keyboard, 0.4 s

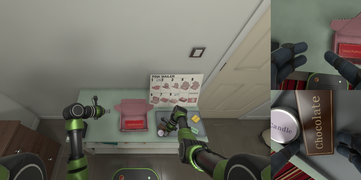R 253 1025 315, 0 100 -4, 63 3 78, 56, tips 0 -34 145, 12 40 145, -12 40 145. L -209 747 355, -1 90 44, 100 0 2, 26, tips 0 22 145, 12 -21 146, -12 -21 147. Base. Head 0 54. Camera 1045, 0 82 57, 100 0 0

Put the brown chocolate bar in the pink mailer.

R> a16 f13 s99 k9 q1 x12 thumb 0 6 0 index 0 3 0 middle 0 3 0 L> a1 r2 x1
